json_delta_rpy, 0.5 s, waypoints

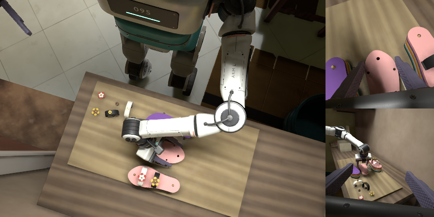R 327 -372 337, 52 84 -17, 84 -54 -10, 128. L 492 203 58, 13 59 -80, 98 -22 0, 74. Base. Camera 491 167 1072, -15 -5 -99, -29 96 -1

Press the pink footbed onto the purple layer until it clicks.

{"right": {"position": {"x": -0.1, "y": 0.0, "z": -0.2}}, "left": {"position": {"x": 0.4, "y": -4.1, "z": 56.1}, "rotation": {"roll": -0.3, "pitch": 0.2, "yaw": -18.4}, "grip": 0.50}}
